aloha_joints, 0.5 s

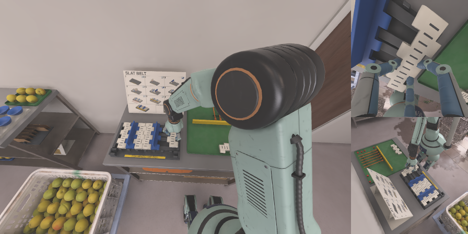R joints -30 26 110 -7 36 126, 387 233 884, 1 1 -100, -1 -100 -1, 36, tips 0 -29 147, 20 14 146, -20 14 146. Torso joints 258. Base. Head 2 53. Camera 48 213 1498, 61 2 -79, 4 -100 0
[-0.519, 0.459, 1.916, -0.123, 0.628, 2.193, 0.25, 0.000, -0.029, 0.147, 0.020, 0.014, 0.146, -0.020, 0.014, 0.146, 0.258, 0.000, 0.000, 0.000, 0.040, 0.919]

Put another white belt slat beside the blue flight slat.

[-0.580, 0.540, 1.868, -0.120, 0.593, 2.247, 0.15, 0.000, -0.008, 0.138, 0.007, -0.001, 0.138, -0.006, -0.002, 0.137, 0.258, 0.000, 0.000, 0.000, 0.040, 0.919]
